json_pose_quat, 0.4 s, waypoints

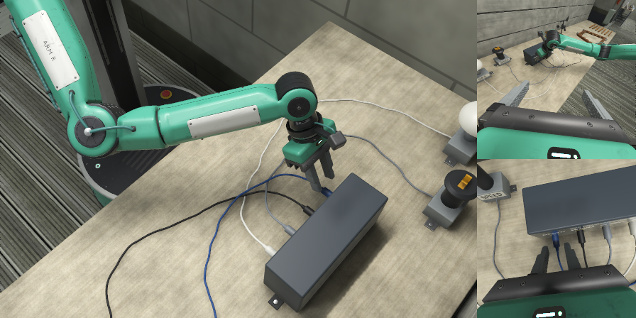R 756 -192 86, 45 -9 -89, -17 -99 1, 32. L 495 134 347, 32 -80 -50, -92 -38 3, 110. Camera 889 -692 932, -30 45 -84, 84 55 -1
{"right": {"position": [0.756, -0.192, 0.086], "rotation": [0.026, 0.969, -0.082, 0.233], "gripper": 0.032}, "left": {"position": [0.495, 0.134, 0.347], "rotation": [0.289, 0.726, -0.474, 0.407], "gripper": 0.110}}

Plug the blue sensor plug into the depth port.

{"right": {"position": [0.697, -0.182, 0.152], "rotation": [0.024, 0.969, -0.084, 0.231], "gripper": 0.072}, "left": {"rotation": [0.288, 0.726, -0.474, 0.407]}}
